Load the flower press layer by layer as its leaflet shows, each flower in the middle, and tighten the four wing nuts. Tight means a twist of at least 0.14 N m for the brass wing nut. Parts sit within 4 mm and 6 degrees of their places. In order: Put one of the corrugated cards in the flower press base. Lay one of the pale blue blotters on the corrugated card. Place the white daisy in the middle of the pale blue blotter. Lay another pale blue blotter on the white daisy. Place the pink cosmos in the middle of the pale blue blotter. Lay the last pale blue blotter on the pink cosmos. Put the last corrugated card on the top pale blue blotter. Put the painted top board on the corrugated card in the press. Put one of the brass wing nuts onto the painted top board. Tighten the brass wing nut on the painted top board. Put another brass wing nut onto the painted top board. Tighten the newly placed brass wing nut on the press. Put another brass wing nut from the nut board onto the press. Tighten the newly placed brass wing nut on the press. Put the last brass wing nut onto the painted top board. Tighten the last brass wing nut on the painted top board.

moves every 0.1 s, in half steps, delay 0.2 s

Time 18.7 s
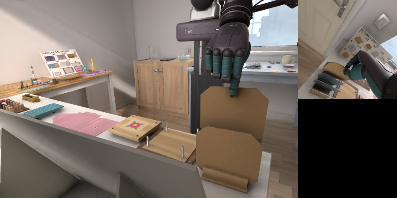C518 R540524341500600500447500415000t515541624i516554626m506544568r490540560l479540554e494437423

R486378532482594473500e509448523
R479398551478604471500m500501499r499501499
R469426568475608472500
R464460584473606472500
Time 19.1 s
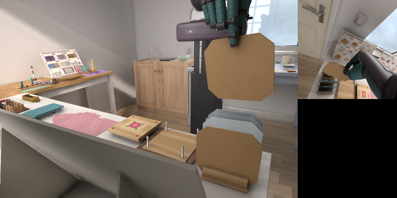C518 R539499343509599490420502440000t515541624i516554626m506544565r490541558l479541552e495425429

R461498592469604475500e479496539
R460532593467604474500e471516533
R462556590464602474500e469532525
R465572585463602473500e466546518
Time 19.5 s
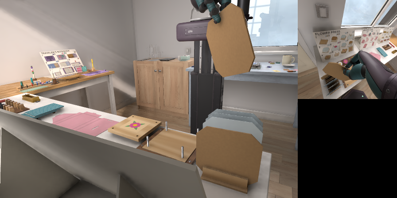C518 R534490355513594468401511494000t515541624i516554626m506545564r490541558l478541552e494419435

R471582579461602472500e465560513
R476590573458602470500e462572513
R479594568457600467500e463582516
R481596562455600466500e462592521
